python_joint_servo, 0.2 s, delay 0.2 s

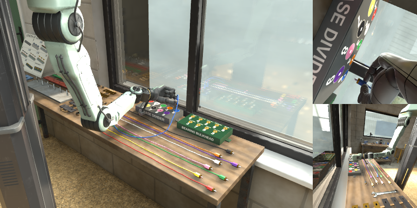R joints -56 13 76 -71 -37 -6, 590 439 97, 92 -30 -25, 31 95 0, 1, tips 22 41 129, 25 67 131, 8 54 77, -14 52 68. Torso joints 686. Base. Camera 182 -883 742, 19 88 -44, 98 -21 0
arm.servo_j([-0.972, 0.233, 1.332, -1.243, -0.653, -0.105])
arm.gripper.move(0.001)
arm.move_thumb(0.022, 0.041, 0.129)
arm.move_index(0.025, 0.067, 0.131)
arm.move_middle(0.008, 0.054, 0.077)
arm.move_ring(-0.014, 0.052, 0.068)
torso.move(0.686)
base.move(0.000, 0.000, 0.000)

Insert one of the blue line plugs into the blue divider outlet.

arm.servo_j([-0.962, 0.228, 1.331, -1.237, -0.628, -0.117])
arm.gripper.move(0.000)
arm.move_thumb(0.023, 0.050, 0.125)
arm.move_index(0.027, 0.057, 0.125)
arm.move_middle(0.008, 0.054, 0.075)
arm.move_ring(-0.014, 0.053, 0.066)
